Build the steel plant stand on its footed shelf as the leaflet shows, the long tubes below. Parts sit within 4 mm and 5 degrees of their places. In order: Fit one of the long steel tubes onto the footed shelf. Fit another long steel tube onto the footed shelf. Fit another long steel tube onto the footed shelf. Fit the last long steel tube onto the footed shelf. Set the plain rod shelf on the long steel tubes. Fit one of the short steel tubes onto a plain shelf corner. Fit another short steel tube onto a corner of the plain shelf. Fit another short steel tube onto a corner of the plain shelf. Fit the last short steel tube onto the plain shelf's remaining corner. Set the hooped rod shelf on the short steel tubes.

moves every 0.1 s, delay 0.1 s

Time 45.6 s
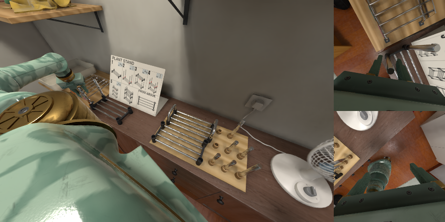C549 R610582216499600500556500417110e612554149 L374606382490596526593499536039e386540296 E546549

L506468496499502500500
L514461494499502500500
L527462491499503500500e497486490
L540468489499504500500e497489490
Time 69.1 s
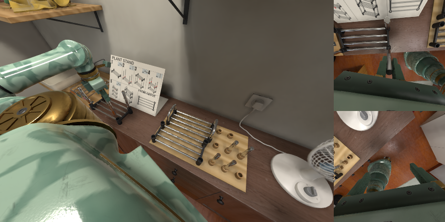C549 R610581216499600500556500417110e612553149 L429591349506600506570500428015e383541287 E546549

L500506501
L501514502
L501520502
L500522501e501511500
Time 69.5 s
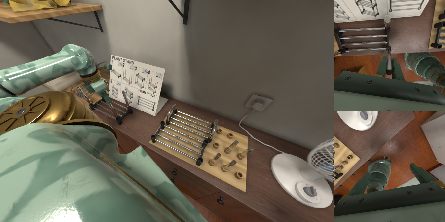C549 R610581216499600500556500417110e612554149 L429596349506600506570500428015e384543287 E546549

L500519500
L500515499
L500512499
L500511500
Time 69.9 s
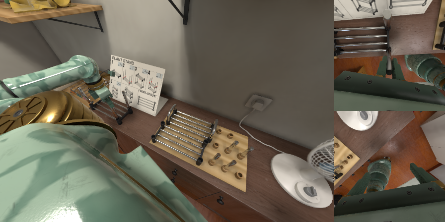C549 R610582216499600500556500417110e612554149 L429604349506600506570500428015e384546287 E546549

L500511501
L499510500
L499506500e501505499
L499504500e501505499
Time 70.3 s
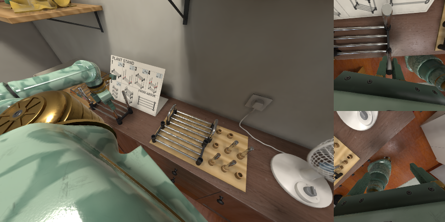C548 R610582216499600500556500417110e612554149 L429607350507600506570500428015e384547288 E546549

hold
hold
L499502500500500500524
L499501500
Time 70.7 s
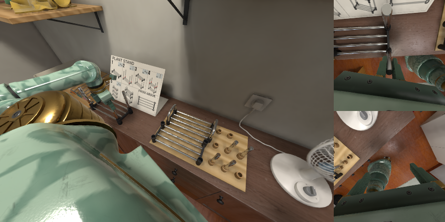C548 R610582216499600500556500417110e611554149 L429607350506600506570500428020e384548288 E546549

hold
hold
hold
hold
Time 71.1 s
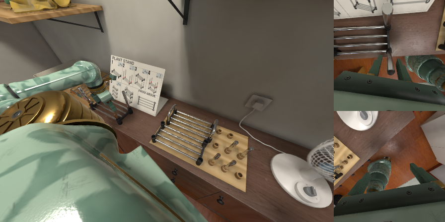C549 R610582216499600500556500417110e612554149 L429607349506600506570500428039e384548287 E546549

hold
hold
hold
hold
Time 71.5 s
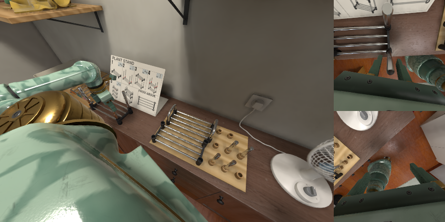C549 R610582216499600500556500417110e612554149 L429607349506600506570500428039e384548287 E546549

hold
L501491501500501500500
L503482502500503500500
L512472504500507501500e502491512
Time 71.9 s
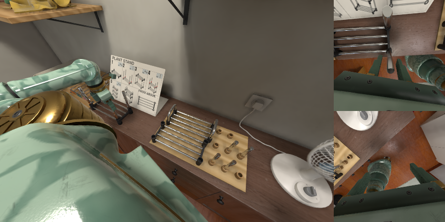C549 R610582216499600500556500417110e612554149 L430605350506600506569500428039e384547287 E546549

L522465505500511501503e504488520
L536467503500513501500e508485530
L546474499499515501503e512487537
L552482495499517501500e516490540
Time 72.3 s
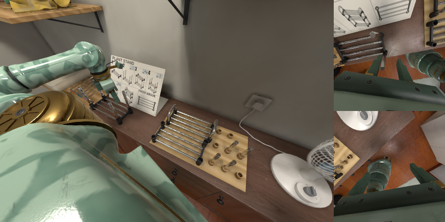C549 R610582216499600500556500417110e612554149 L444591351506600505554501416045e387541300 E546549

L554488492500518501504e520492541
L554492490500519501500e524492541
L553493488500519501503e528493542
L552495486499519501500
